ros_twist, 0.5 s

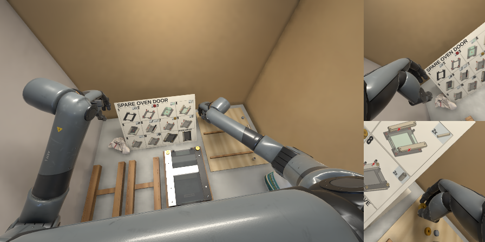R 625 -215 63, 0 -1 -100, 97 26 0, 14, tips 17 31 124, 25 62 125, 6 62 125, -13 41 60. L 499 241 334, 0 0 -100, -100 1 0, 35, tips 17 -21 123, 26 -72 125, 6 -73 125, -13 -40 66. Base. Camera 122 -10 760, 57 -8 -82, -14 -99 0

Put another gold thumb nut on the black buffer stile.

right_twist: {linear: {x: -0.226, y: 0.037, z: 0.056}, angular: {x: 0.01, y: 0.01, z: 0.55}}
right_gripper: {position: 0.000}
right_thumb: {thumb_x: 0.000, thumb_y: 0.002, thumb_z: 0.000}
right_index: {index_x: 0.000, index_y: -0.004, index_z: -0.002}
right_middle: {middle_x: 0.000, middle_y: 0.000, middle_z: -0.002}
right_ring: {ring_x: 0.000, ring_y: 0.002, ring_z: -0.004}
left_twist: {linear: {x: 0.000, y: 0.000, z: 0.000}, angular: {x: 0.00, y: 0.00, z: 0.00}}
left_gripper: {position: 0.035}
left_thumb: {thumb_x: 0.000, thumb_y: 0.000, thumb_z: 0.000}
left_index: {index_x: 0.000, index_y: 0.000, index_z: 0.000}
left_middle: {middle_x: 0.000, middle_y: 0.000, middle_z: 0.000}
left_ring: {ring_x: 0.000, ring_y: 0.000, ring_z: 0.000}
cmd_vel: {linear: {x: 0.000, y: 0.000}, angular: {z: 0.000}}
